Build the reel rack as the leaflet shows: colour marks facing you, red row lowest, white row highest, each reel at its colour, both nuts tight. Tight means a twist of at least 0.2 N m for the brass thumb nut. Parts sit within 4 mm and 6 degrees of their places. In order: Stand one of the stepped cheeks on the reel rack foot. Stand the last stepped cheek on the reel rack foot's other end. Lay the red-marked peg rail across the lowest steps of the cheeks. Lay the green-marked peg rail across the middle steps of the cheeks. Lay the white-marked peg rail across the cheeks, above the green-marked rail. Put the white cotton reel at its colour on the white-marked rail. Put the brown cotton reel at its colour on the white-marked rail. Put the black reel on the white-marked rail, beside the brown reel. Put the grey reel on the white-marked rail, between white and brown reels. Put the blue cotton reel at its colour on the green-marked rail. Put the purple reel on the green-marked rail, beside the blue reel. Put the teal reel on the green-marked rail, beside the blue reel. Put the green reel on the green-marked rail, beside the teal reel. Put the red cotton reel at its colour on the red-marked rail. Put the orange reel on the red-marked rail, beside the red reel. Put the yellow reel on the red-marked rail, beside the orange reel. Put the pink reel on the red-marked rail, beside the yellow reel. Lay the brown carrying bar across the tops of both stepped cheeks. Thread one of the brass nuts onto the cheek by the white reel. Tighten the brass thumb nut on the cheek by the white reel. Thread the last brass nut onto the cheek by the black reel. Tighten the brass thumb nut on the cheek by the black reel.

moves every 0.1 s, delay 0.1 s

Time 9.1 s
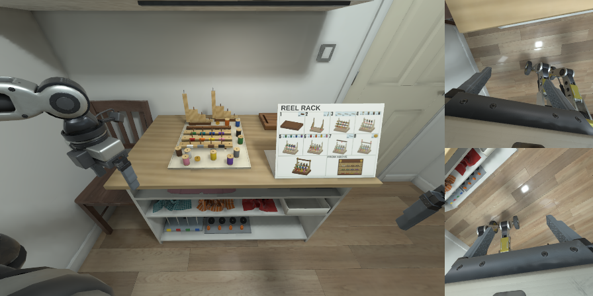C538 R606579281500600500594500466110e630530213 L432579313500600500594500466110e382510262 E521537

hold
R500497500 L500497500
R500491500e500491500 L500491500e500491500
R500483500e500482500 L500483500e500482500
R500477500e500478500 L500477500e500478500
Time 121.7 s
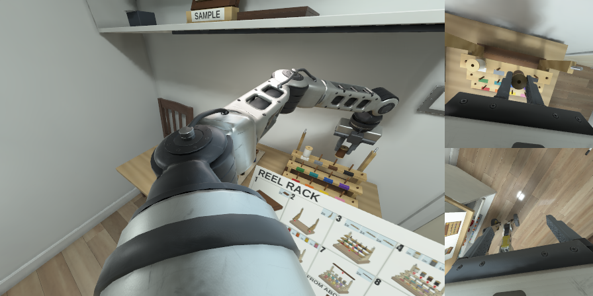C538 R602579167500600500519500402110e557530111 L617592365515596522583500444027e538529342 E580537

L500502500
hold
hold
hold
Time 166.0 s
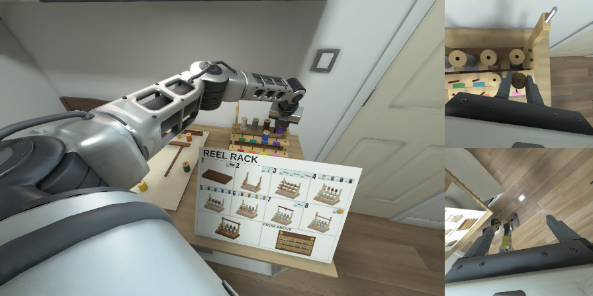C544 R618577246500600500578500437110e619528174 L564598386518591539591500459028e492534333 E540543

hold
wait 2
L499505499
L499510499
L500512500500500501500
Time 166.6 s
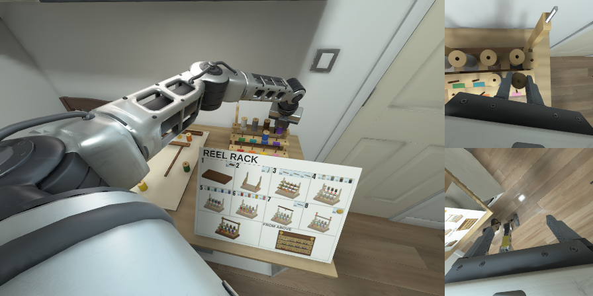C544 R618577246500600500578500437110e619528174 L564599386518591538591500459028e492534333 E540543

L500512500
L500515500
L500518501
L500516500
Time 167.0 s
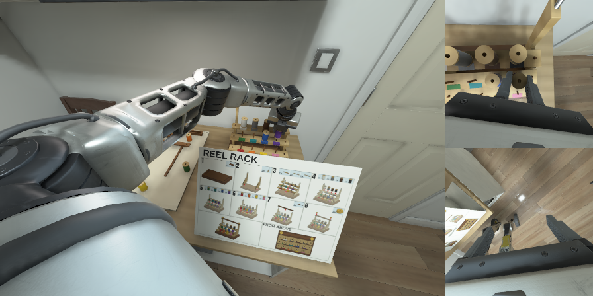C544 R618577246500600500578500437110e619528174 L564605386517591538591500459028e493537332 E540543

L500511500
L500506500
hold
hold
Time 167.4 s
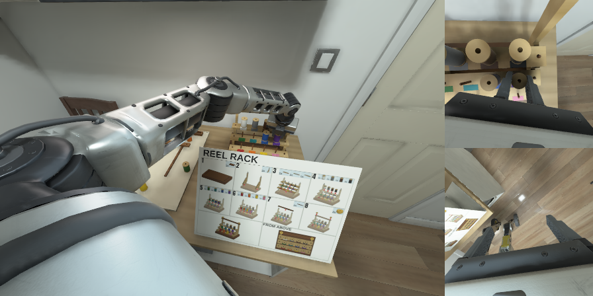C544 R618577246500600500578500437110e619528174 L564610386517591539591500459028e494540331 E540543

L500501500500500500512
hold
hold
hold
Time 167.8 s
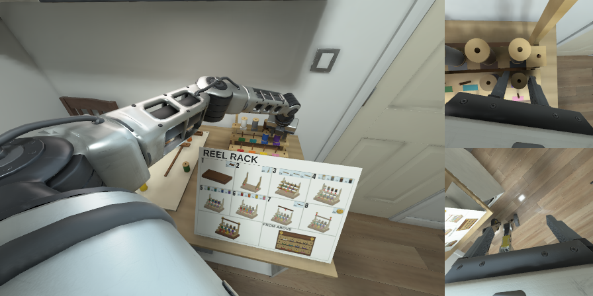C544 R618577246500600500578500437110e619528174 L564610386517591539591500459040e494540331 E540543

L500498500
L500488500
L499477500
L494476500e488481506
L485482500500498500500
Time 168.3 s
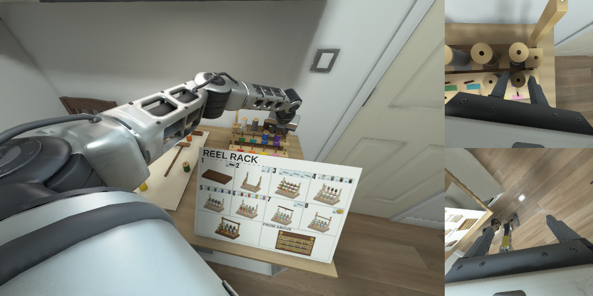C544 R618577246500600500578500437110e619528174 L564605386517591539591500459040e493538332 E540543

L473488500499496500500
L462493499499495500506
L453495499500494500500
L448495499500493500500
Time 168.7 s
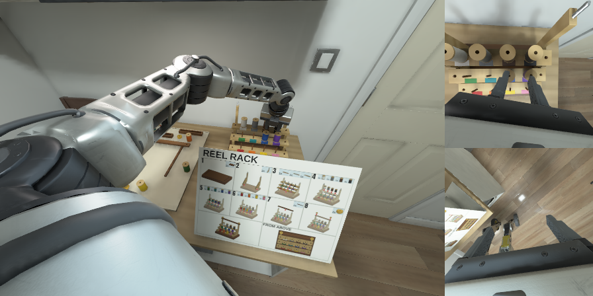C544 R618577246500600500578500437110e619528174 L553599386516591539593500463040e480531337 E540543

L446495499500493500500e453488506
L446495499499493500500
L445495499499492501500
L445495499500492501500
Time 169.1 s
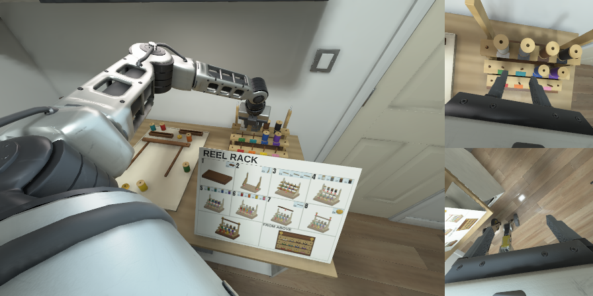C544 R618577246500600500578500437110e619528174 L530597385512591541596499473046e458526339 E540543

L446495499500493500500
L446495500500493500500
L446494500500493501500
L446494499499493501500
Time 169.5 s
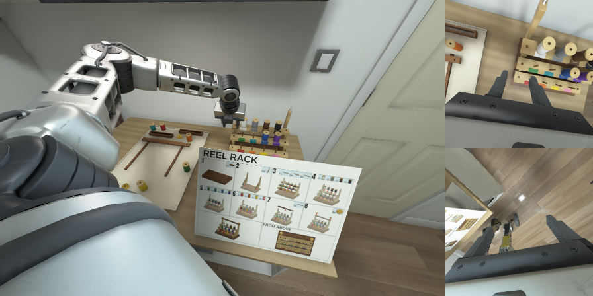C544 R618577246500600500578500437110e619528174 L506595384507590542599500484046e437526335 E540543

L446495499499493500500
L446495499500492500500
L446495499500492500500
L446494499500493500500
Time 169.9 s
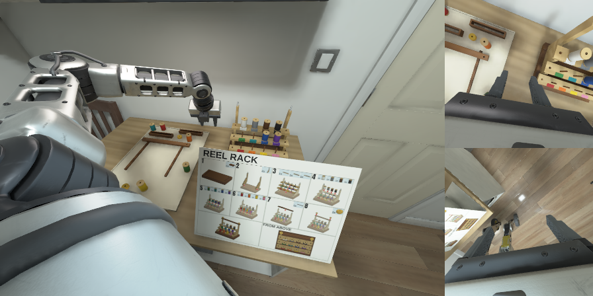C544 R618577246500600500578500437110e619528174 L482592383502591542600500495046e418529326 E540543

L446495499500493501500
L446495499500493501500
L447495499500493500500e476517470
L450494499500493500500e479517472
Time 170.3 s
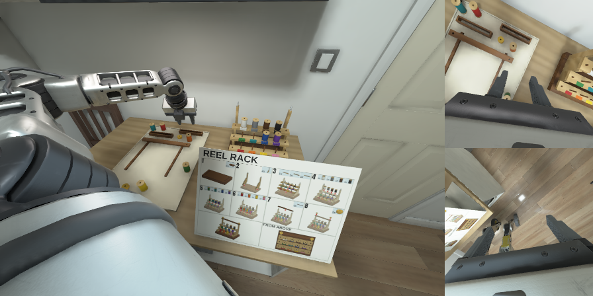C544 R618577246500600500578500437110e619529174 L455589382497591542600500507046e401537310 E540543

L458496499500494500500e485514477
L466497499500495501500
L476498499499496501500
L486498500
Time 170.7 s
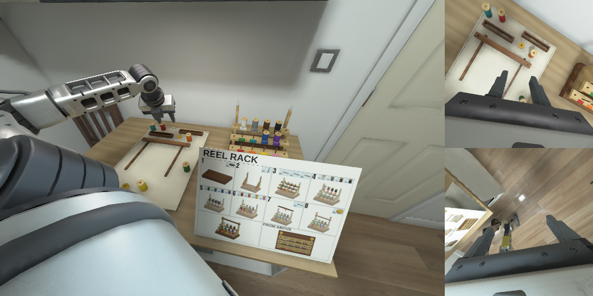C544 R618577246500600500578500437110e619528174 L440588381494591542599500514046e397541302 E540543

L494499500
hold
hold
hold
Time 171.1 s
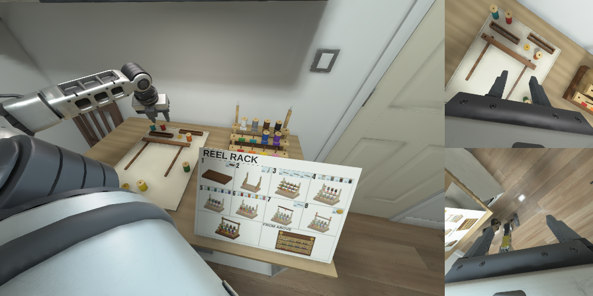C544 R618577246500600500578500437110e619528174 L436587381493591541599500516046e396541301 E540543

hold
B500500499
B500500495
B500500487
B500500478
L501500500 B500500468
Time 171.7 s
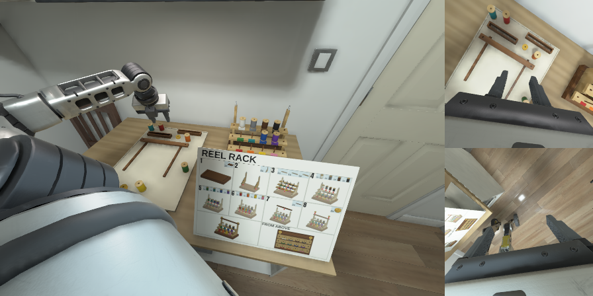C544 R618577246500600500578500437110e619528174 L436587381493591541599500516046e396541301 E540543

R500500499 B500500459
L501500501 B500500452
B500500445
L501500500 B500500438
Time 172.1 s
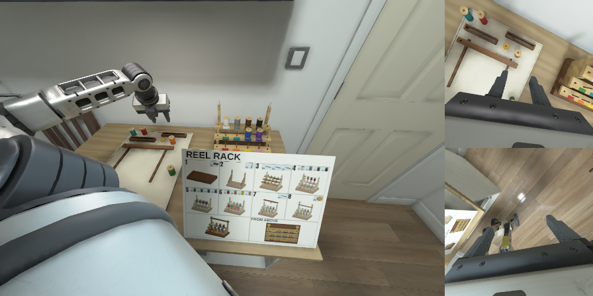C544 R618577246500600500578500437110e617528171 L436587381493591541599500516046e398541303 E540543

R501500499 B500500432
B500500427
B500500424
L501500500 B500500421
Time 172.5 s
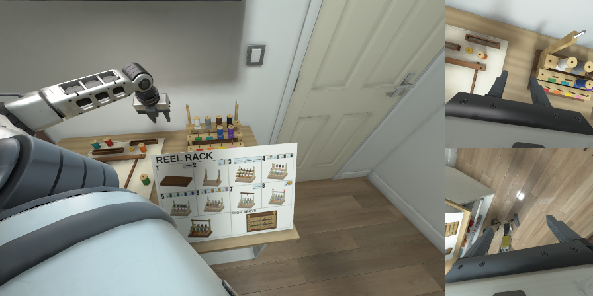C544 R618577245500600500578500437110e618528173 L436587381493591541599500516046e396541301 E540543

B500500420
B500500420
B500500420
B500500422
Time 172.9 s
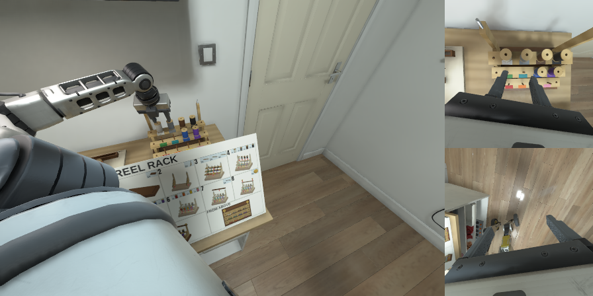C544 R618577245500600500578500437110e617528170 L437587381493591541599500516046e399541305 E540543

B500500425
B500500429
B500500434
L499500500 B500500440
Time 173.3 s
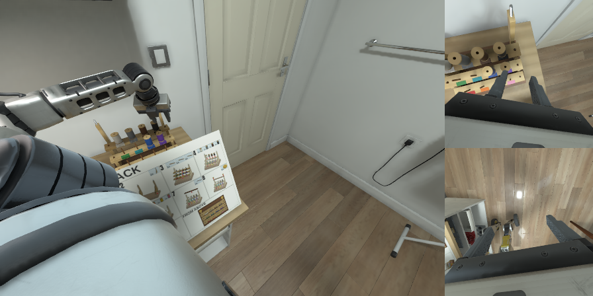C544 R618577245500600500578500437110e618528173 L437587381493591541599500516046e396541301 E540543

B500500447
B500500454
R499500501 B500500462
L499500500 B500500471
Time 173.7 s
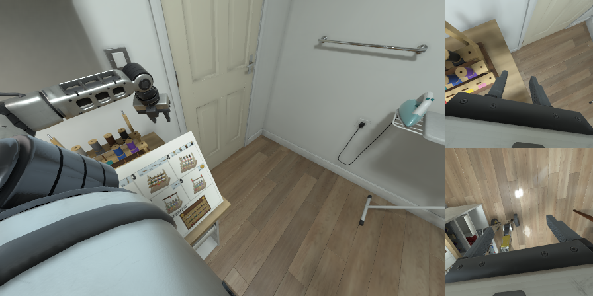C544 R618577245500600500578500437110e618528173 L436587381493591541599500516046e396541301 E540543

B500500481
L499500500 B500500490
R500500501 L499500499 B497500497
B486500500
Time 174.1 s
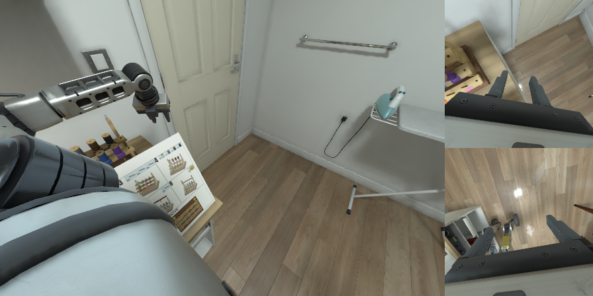C544 R618577246500600500578500437110e618528174 L436587381493591541599500516046e396541301 E540543

B471500500
B458500500
B448500500
B442500499
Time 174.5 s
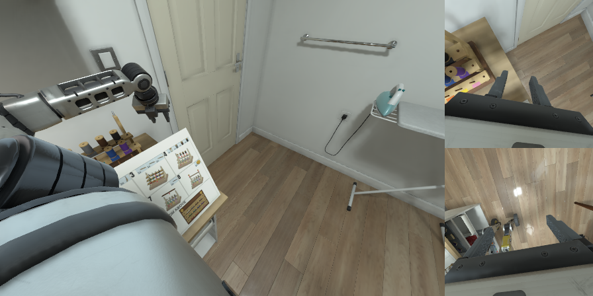C544 R618577246500600500578500437110e618528174 L436587381493591541599500516046e396541301 E540543

B441500499
B445500500
L500500501 B452500500
B463500500
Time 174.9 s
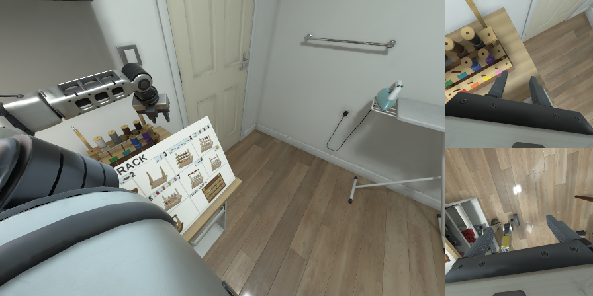C544 R618577246500600500578500437110e619528174 L436587381493591541599500516046e396541301 E540543

B476500500
hold
B500500506
B502500516
